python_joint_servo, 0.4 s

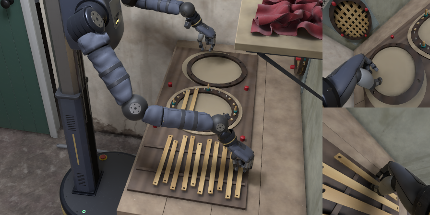R joints 34 23 -31 55 14 -47 22, 659 -333 29, -1 -14 -99, 100 -10 0, 6, tips 15 31 125, 16 60 126, 6 44 74, -10 40 65, -21 39 59. L joints -6 49 -7 110 35 -57 20, 468 362 124, 0 0 -100, -100 6 0, 12, tips 15 -28 124, 15 -66 126, 6 -44 74, -10 -40 66, -21 -39 60. Torso joints 861. Base. Camera 541 -1525 1285, -12 76 -63, 99 15 -1
right.servo_j([0.596, 0.409, -0.542, 0.957, 0.247, -0.812, 0.389])
right.gripper.move(0.006)
right.move_thumb(0.015, 0.031, 0.125)
right.move_index(0.016, 0.060, 0.126)
right.move_middle(0.006, 0.044, 0.074)
right.move_ring(-0.010, 0.040, 0.065)
right.move_little(-0.021, 0.039, 0.059)
left.servo_j([-0.104, 0.854, -0.125, 1.917, 0.616, -0.992, 0.340])
left.gripper.move(0.012)
left.move_thumb(0.015, -0.028, 0.124)
left.move_index(0.015, -0.066, 0.126)
left.move_middle(0.006, -0.044, 0.074)
left.move_ring(-0.010, -0.040, 0.066)
left.move_little(-0.021, -0.039, 0.060)
torso.move(0.861)
base.move(0.000, 0.000, 0.000)

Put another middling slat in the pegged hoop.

right.servo_j([0.595, 0.412, -0.541, 0.964, 0.248, -0.818, 0.388])
right.gripper.move(0.000)
right.move_thumb(0.016, 0.044, 0.121)
right.move_index(0.017, 0.049, 0.122)
right.move_middle(0.006, 0.044, 0.069)
right.move_ring(-0.010, 0.040, 0.061)
right.move_little(-0.020, 0.039, 0.056)
left.move_ring(-0.010, -0.041, 0.066)
left.move_little(-0.021, -0.039, 0.059)
